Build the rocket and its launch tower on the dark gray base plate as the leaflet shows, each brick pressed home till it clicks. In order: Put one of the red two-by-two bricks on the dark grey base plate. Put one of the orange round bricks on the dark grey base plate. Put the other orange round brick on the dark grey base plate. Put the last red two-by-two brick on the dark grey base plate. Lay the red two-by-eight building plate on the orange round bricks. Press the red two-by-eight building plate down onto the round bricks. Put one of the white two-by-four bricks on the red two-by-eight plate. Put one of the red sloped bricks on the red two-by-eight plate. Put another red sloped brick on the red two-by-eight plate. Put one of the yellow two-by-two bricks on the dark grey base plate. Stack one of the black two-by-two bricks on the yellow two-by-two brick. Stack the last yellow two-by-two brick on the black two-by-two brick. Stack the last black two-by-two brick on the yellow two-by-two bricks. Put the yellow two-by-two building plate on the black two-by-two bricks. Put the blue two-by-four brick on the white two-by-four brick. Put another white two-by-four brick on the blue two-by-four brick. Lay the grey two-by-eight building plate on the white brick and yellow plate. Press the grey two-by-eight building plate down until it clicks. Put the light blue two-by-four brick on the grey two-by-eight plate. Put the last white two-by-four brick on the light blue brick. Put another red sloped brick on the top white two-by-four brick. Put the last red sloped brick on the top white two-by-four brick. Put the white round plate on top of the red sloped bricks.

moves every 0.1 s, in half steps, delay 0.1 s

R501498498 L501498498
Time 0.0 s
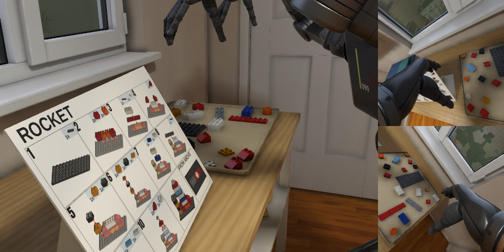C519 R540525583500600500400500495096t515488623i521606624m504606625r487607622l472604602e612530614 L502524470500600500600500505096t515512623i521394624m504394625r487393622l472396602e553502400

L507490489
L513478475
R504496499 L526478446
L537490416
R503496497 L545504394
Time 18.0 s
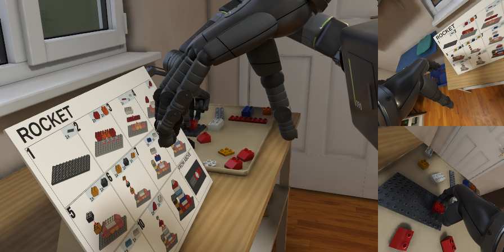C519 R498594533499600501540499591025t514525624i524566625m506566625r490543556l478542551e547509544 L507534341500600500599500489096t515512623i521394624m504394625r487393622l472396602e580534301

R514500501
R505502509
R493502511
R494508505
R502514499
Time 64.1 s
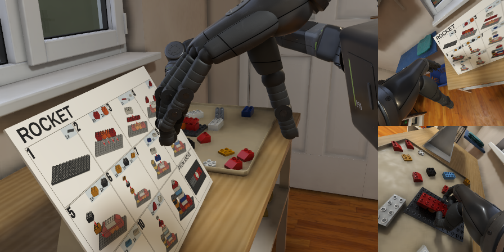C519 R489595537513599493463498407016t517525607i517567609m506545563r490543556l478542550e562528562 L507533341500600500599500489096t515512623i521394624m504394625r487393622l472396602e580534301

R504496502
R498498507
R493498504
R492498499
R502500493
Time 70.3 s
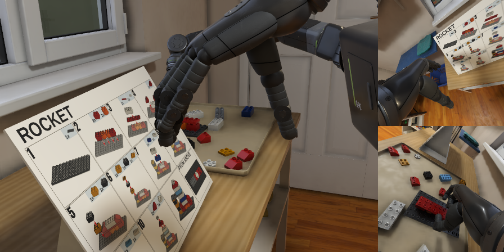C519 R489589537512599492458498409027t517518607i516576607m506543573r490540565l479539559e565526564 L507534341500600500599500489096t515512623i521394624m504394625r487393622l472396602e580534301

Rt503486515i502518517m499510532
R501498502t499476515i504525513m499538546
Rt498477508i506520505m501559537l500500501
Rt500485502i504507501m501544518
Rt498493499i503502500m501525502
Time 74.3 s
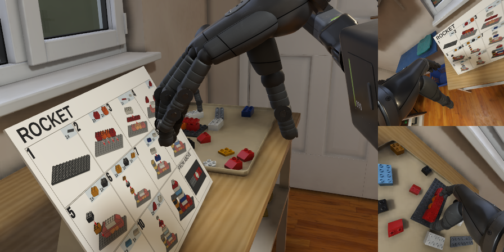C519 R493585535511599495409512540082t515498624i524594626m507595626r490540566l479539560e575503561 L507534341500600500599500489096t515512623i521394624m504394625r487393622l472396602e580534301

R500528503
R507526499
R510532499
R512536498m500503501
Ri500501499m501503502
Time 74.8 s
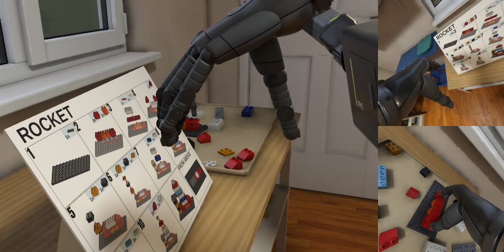C519 R490588536508600496409509540081t515498624i524594626m506593624r490540566l479539560e572505561 L508533340500600500599500489096t515512623i521394624m504394625r487393622l472396602e580534301

R510522502m501504503
R504510505
R501498504
R507486502m501504503
R528474492m501506502
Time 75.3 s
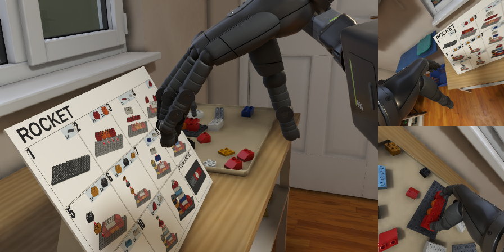C519 R490588536508600496409509540081t515498624i524595625m506593625r490540566l479539560e573504561 L507534341500600500599500489096t515512623i521394624m504394625r487393622l472396602e580534301

R556470479m501504501
R585476465m500499499
R596496461i500500501m499497499
R578514468
R551528480
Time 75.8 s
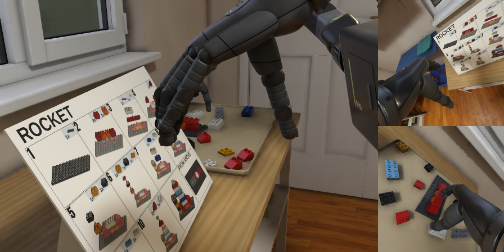C519 R503583530510599495409511540083t515498624i524596625m507596626r490540566l479539560e582504564 L507533341500600500599500489096t515512623i521394624m504394625r487393622l472396602e580534301

R525532489
R512530495
hold
hold
Rm501500501
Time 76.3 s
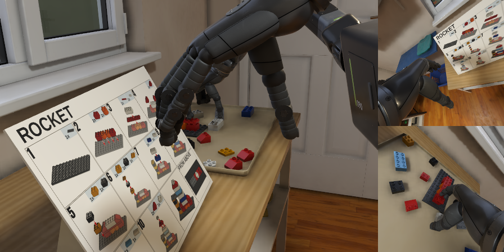C519 R509588527508600496409509540082t515498624i523596626m505595625r490540566l479539560e584506566 L507533341500600500599500489096t515512623i521394624m504394625r487393622l472396602e580534301

hold
Ri501499499
R506520500m502500501
R507526499
R509532498i500499500m502500502
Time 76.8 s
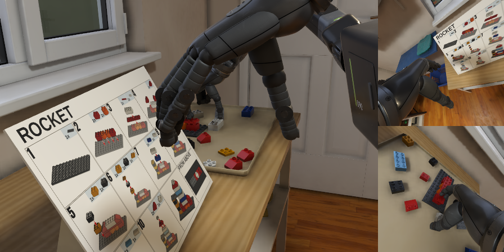C519 R509588527508600496409508540082t515498624i524595625m506595624r490540566l479539560e584506566 L507534341500600500599500489096t515512623i521394624m504394625r487393622l472396602e580534301

R512538498
R509530498m502500503
R506518500i500498501
R500504503
R498492504m502499503
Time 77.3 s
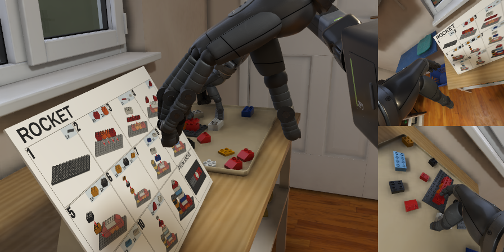C519 R509588527506600497409507541082t515498624i524595625m506595624r490540566l479539560e584507566 L508534340500600500599500489096t515512623i521394624m504394625r487393622l472396602e580534301

R500482503m502500503e504496499
R503474500i500501500e508498501
R502476499m500500499
R503486500m499500498
hold
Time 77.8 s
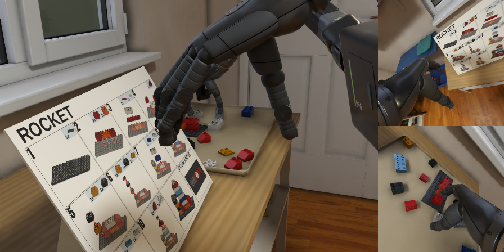C519 R509584527510599495409511540081t515498624i524594625m508595627r490540566l479539560e586506566 L507533341500600500599500489096t515512623i521394624m504394625r487393622l472396602e580534301

R501498502m499500499
hold
hold
R479490510
R453484519
R422490532502500499500
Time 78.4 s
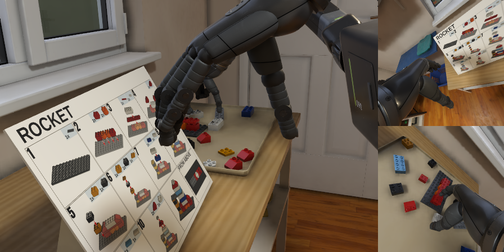C519 R507583529511599495409512540081t515498624i524595625m507595625r490540566l479539560e586505566 L507533341500600500599500489096t515512623i521394624m504394625r487393622l472396602e580534301

R409506538
R421522533
R447532524
R478536511
R495532504
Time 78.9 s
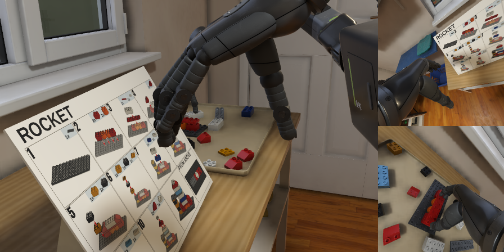C519 R490587535512599495409513540081t515498624i524595625m506595625r490540566l479539560e573503560 L507534341500600500599500489096t515512623i521394624m504394625r487393622l472396602e580534301

R507528499
R512534498m500503501
R513540500
R513542500m501503503
R511530501m502504504
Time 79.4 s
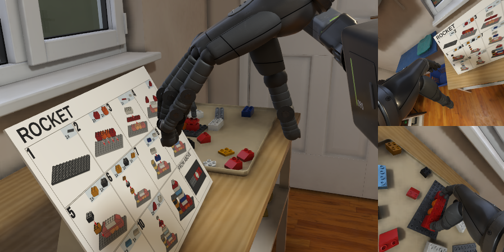C519 R490589535507600498409507540081t515498624i524595625m505593622r490540566l479539560e572504560 L508534340500600500599500489096t515512623i521394624m504394625r487393622l472396602e580534301

R508516504
R502502506m503505505
R504490505i499500500
R522480495m502506503
R545472483m501507501
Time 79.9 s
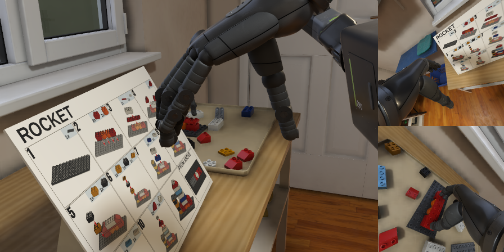C519 R490587536510599497409510540082t515498624i524595625m507595627r490540566l479539560e572504560 L507534341500600500599500489096t515512623i521394624m504394625r487393622l472396602e580534301

R576476470m499500499
R596488461i501500500m499497498
R587510463m499497498
R560524475
R532534489
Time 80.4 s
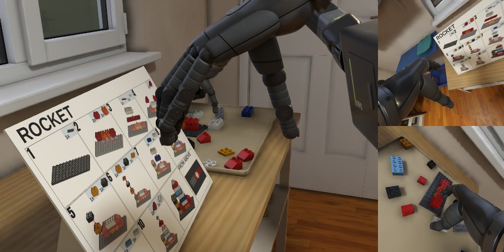C519 R507585528511599496409512540082t515498624i524595625m507595625r490540566l479539560e583503564 L508533341500600500599500489096t515512623i521394624m504394625r487393622l472396602e580534301

R516536494
R509530498
R512536498m500500501
R512544498
R512546498
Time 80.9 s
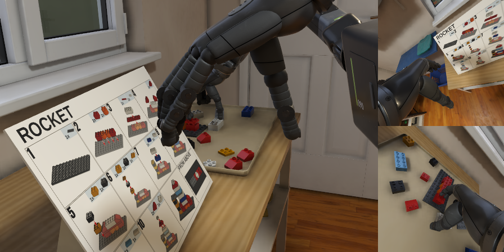C519 R509588527507600497409507540083t515498624i523596625m506596624r490540566l479539560e583506565 L508533340500600500599500489096t515512623i521394624m504394625r487393622l472396602e580534301

R508534501m501499502
R504520505
R500504506i501498501m501498503
R495492507m501498503
R479480512
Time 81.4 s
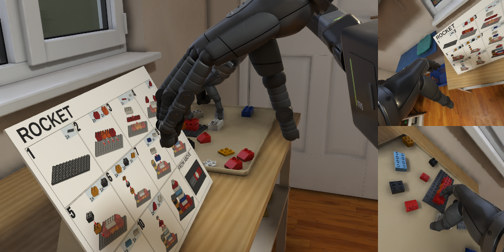C519 R509588527507600497409508540082t515498624i524595626m506595625r490540566l479539560e584506565 L507534341500600500599500489096t515512623i521394624m504394625r487393622l472396602e580534301

R457470521
R428474532
R412488538i500501500m500501499
R422510535
R445524525
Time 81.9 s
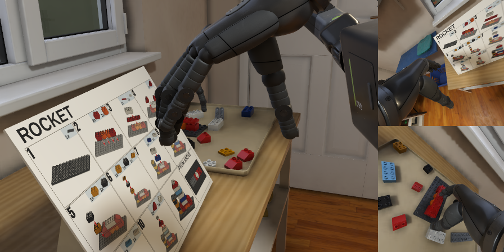C519 R495584533512599495409513540082t515498624i524595626m507595626r490540566l479539560e578502562 L507533341500600500599500489096t515512623i521394624m504394625r487393622l472396602e580534301

R476532512
R495532504
R507530499
R512536498
R513542500m501503501
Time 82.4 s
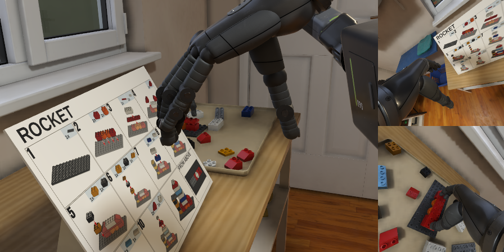C519 R490588535509600497409509540081t515498624i524595626m506593624r490540566l479539560e571503560 L508533340500600500599500489096t515512623i521394624m504394625r487393622l472396602e580534301

R514546498
R511532501i500499499m501504503
R508516504m502504504
R502502506m502504505
R500492506
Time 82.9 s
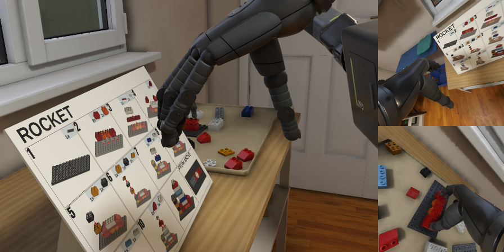C519 R490588535507600498409508540081t515498624i524595625m506593623r490540566l479539560e572504560 L508534340500600500599500489096t515512623i521394624m504394625r487393622l472396602e580534301

R500494503m502506503
Ri500500501m501507502
Rm501505501
R504502502m500504500
hold
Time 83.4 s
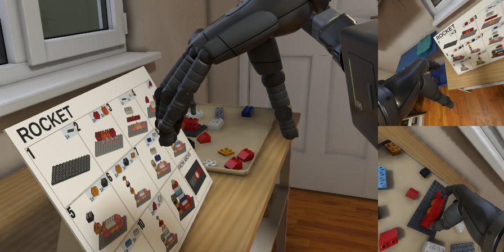C519 R489587536510599496409511540082t515498624i524595626m507597627r490540566l479539560e572503559 L507533341500600500599500489096t515512623i521394624m504394625r487393622l472396602e580534301

R504500502m500502499
R504486499m499498498
R506476498m499497498
R504478499m499497499
hold
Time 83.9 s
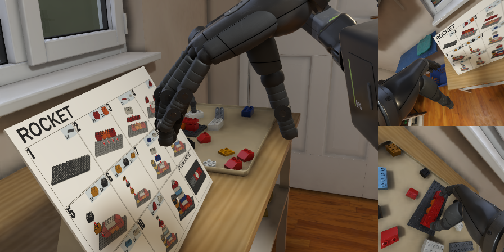C519 R490585535511599496409512540082t515498624i524595626m506596625r490540566l479539560e572502559 L507533341500600500599500489096t515512623i521394624m504394625r487393622l472396602e580534301

hold
hold
hold
hold
R501494502
R498494501
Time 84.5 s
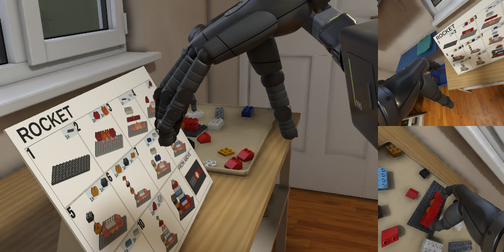C519 R490584536511599495409512540082t515498624i524595626m506595625r490540566l479539560e573502559 L507533341500600500599500489096t515512623i521394624m504394625r487393622l472396602e580534301

R497506503e495512504
R500526503e491518505
R504538502e490516503
R506536498498500501500
R507532496
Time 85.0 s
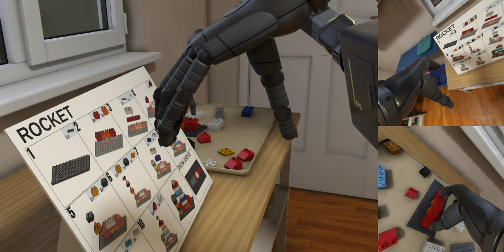C519 R489587536511599496409512540081t515498624i524595626m506595625r490540566l479539560e572504560 L507533341500600500599500489096t515512623i521394624m504394625r487393622l472396602e580534301

R512540495
R513546497m502501502
R514550498i500501499
R511536501m503500504
R507518502m503500505
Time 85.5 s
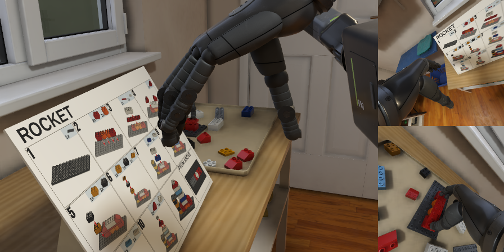C519 R489589535505600498409505541082t515498624i524595625m504595622r490540566l479539560e571504560 L508534340500600500599500489096t515512623i521394624m504394625r487393622l472396602e580534301

R501502504i499500500m504500506
R503490503
R520480493
R544472481m503503502
R578474468m500501499
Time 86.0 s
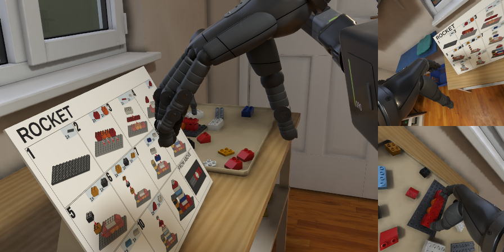C519 R491586535510599496409511540082t515498624i523596625m508596628r490540566l479539560e573503560 L507534341500600500599500489096t515512623i521394624m504394625r487393622l472396602e580534301

R596488461m498499498
R585510465
R559526477
R532536489
R516536494m500500499
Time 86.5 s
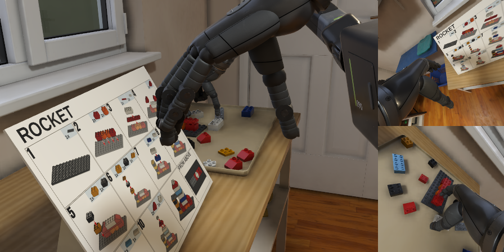C519 R508587528511599495409512540082t515498624i523596625m507595626r490540566l479539560e583504565 L507533341500600500599500489096t515512623i521394624m504394625r487393622l472396602e580534301

R510534497
R513540497
R515548496i501499501m501500502
R514552498
R508538501i502497501
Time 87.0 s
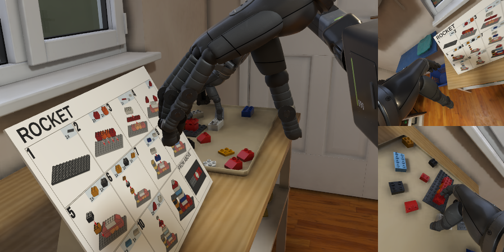C519 R509589527504600498409505540084t515498624i522597625m505597623r490540566l479539560e583506565 L508533340500600500599500489096t515512623i521394624m504394625r487393622l472396602e580534301

R504522505m502498503
R500504506i502496501
R494490505i502496501m501498503
R479478510i501497501m501499503
R457470518i500500501
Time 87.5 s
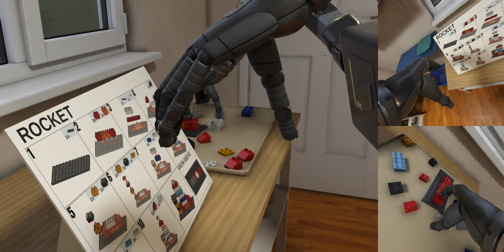C519 R508587528509600496409509540080t515498624i525593626m507594626r490540566l479539560e584505565 L507534341500600500599500489096t515512623i521394624m504394625r487393622l472396602e579534301

R428474532i499502500m500501500
R412490538m499501498
R422510535i499501499
R447524524
R476532512
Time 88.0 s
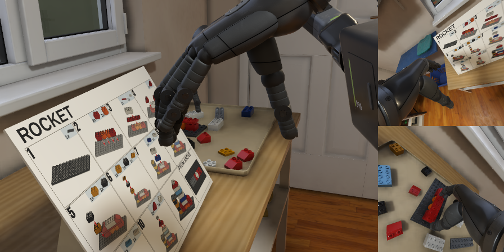C519 R492585535512599495409513540082t515498624i524595626m506595625r490540566l479539560e575502560 L507534341500600500599500489096t515512623i521394624m504394625r487393622l472396602e580534301

R495534504
R507534499
R512540498
R514548498m501503502
R516550500m502504504
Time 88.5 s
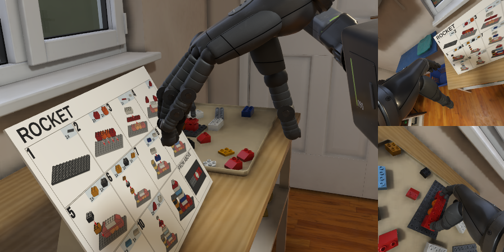C519 R489589535507600497409508540081t515498624i523595625m505593622r490540566l479539560e571503559 L508533340500600500599500489096t515512623i521394624m504394625r487393622l472396602e580534301

R514536501
R508518504
R502502506m503505506
R500490506
R503480503m502507504
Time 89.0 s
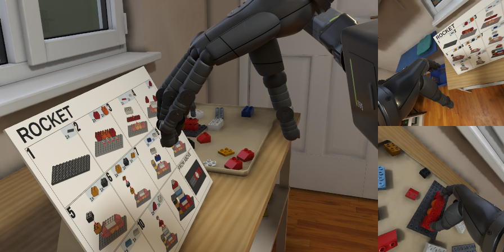C519 R489588536508600497409508540080t515498624i524595625m507592626r490540566l479539560e571503560 L507534341500600500599500489096t515512623i521394624m504394625r487393622l472396602e580534301

R503476500m501508501
R504478499
Rm499498498
Rm498496498
hold
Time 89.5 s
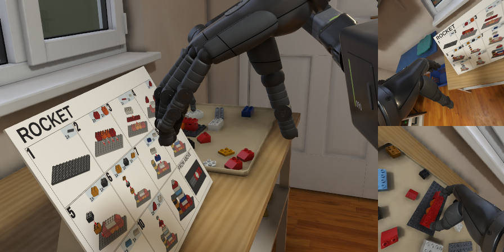C519 R489584536511599495409512540083t515498624i524595625m507597627r490540566l479539560e573502559 L507533341500600500599500489096t515512623i521394624m504394625r487393622l472396602e580534301

R501500502
hold
hold
R501500502
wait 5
R501494502
hold
R500506500
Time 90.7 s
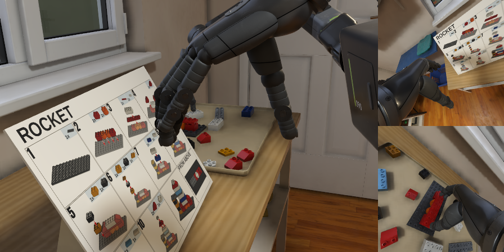C519 R489584536511599495409512540082t515498624i524595625m506595626r490540566l479539560e573502559 L507534341500600500599500489096t515512623i521394624m504394625r487393622l472396602e580534301

R500526500
R503538500
R506540500
R512538498
R515544496m501502501
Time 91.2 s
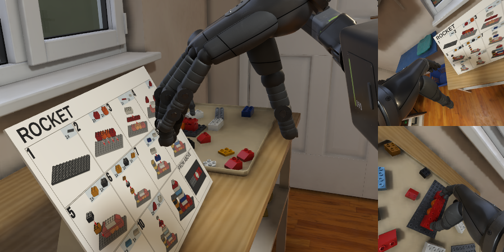C519 R489588536510599496409511540081t515498624i524595625m505594624r490540566l479539560e571503559 L507533341500600500599500489096t515512623i521394624m504394625r487393622l472396602e580534301

R516552497496500493500
R517556499m502501503
R513540500
R508520504m503501505
R502504506i500498500m504501506
